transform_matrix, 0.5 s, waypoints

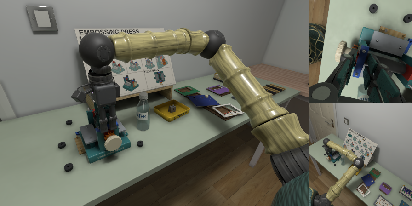R 664 -152 137, 0 0 -100, 78 -62 0, 25. Base. Camera 395 201 458, 25 -83 -49, -95 -31 5
matrix: 0.623 0.782 -0.001 0.664 0.782 -0.623 0.002 -0.152 0.001 -0.002 -1.000 0.137; gripper: 0.025
base: 0.000 0.000 0.000

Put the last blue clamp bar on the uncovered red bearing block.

matrix: 0.625 0.781 0.001 0.669 0.781 -0.625 0.001 -0.153 0.001 0.001 -1.000 0.166
